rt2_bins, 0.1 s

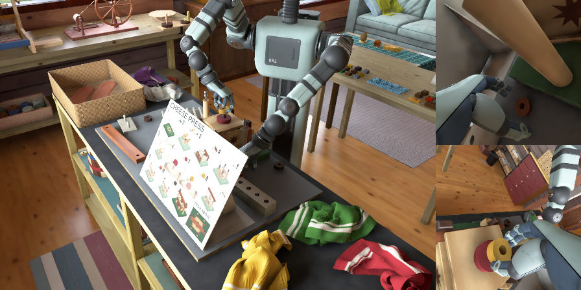R 463 -118 1004, 0 0 -100, 6 100 0, 30, tips 12 16 104, 20 60 105, 5 58 105, -8 36 47. L 617 26 869, 2 0 -100, -60 80 -1, 66, tips 13 1 105, 20 -79 105, 5 -78 105, -8 -34 56. Base. Camera 1566 372 1633, -76 -35 -55, -42 91 0

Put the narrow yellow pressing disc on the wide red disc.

0 129 128 125 128 128 128 206 128 128 128 128 128 128 128 128 128 128 128 128 128 128 128 128 128 128 46 128 128 128 128 128 128 128 128 128 128 128 128 128 128 128
